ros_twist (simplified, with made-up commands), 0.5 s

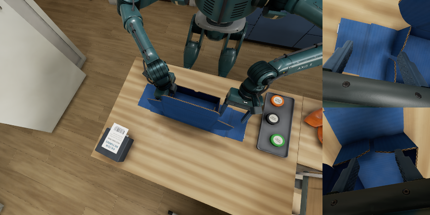R 551 -119 941, -1 14 -99, -100 4 2, 63. L 571 155 958, 44 -4 -90, -2 -100 4, 78. Base. Camera 795 -3 1583, -27 -20 -94, -32 94 -11

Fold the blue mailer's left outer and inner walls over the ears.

right_twist: {linear: {x: 0.001, y: 0.000, z: 0.000}, angular: {x: 0.00, y: 0.00, z: 0.00}}
right_gripper: {position: 0.064}
left_twist: {linear: {x: 0.027, y: 0.102, z: -0.145}, angular: {x: -0.09, y: 0.00, z: -0.06}}
left_gripper: {position: 0.090}
cmd_vel: {linear: {x: 0.000, y: 0.000}, angular: {z: 0.000}}
